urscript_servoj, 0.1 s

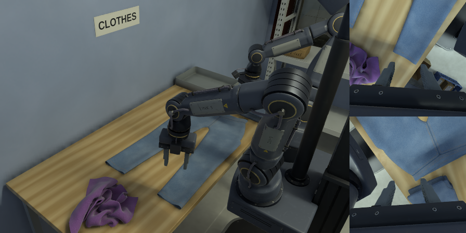R joints -31 -5 -19 128 -25 62 -39, 297 -215 157, 3 -1 -100, 90 -43 3, 53. L joints -6 -9 -17 123 -25 61 -65, 296 322 159, 3 0 -100, -90 -42 -3, 53. Torso joints 459. Base. Camera -137 951 842, 48 -68 -55, -80 -60 3
servoj([-0.5497, -0.0804, -0.3319, 2.2332, -0.4362, 1.0771, -0.6887]) # right
rq_move(132) # right
servoj([-0.1060, -0.1530, -0.3054, 2.1492, -0.4354, 1.0714, -1.1383]) # left
rq_move(131) # left
set_torso([0.459])
set_base([0.000, 0.000, 0.0000])

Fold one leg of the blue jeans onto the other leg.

servoj([-0.5235, -0.0415, -0.3697, 2.2744, -0.4491, 0.9807, -0.8364]) # right
servoj([-0.0894, -0.1476, -0.3519, 2.2175, -0.4639, 0.9760, -1.2776]) # left
rq_move(138) # left
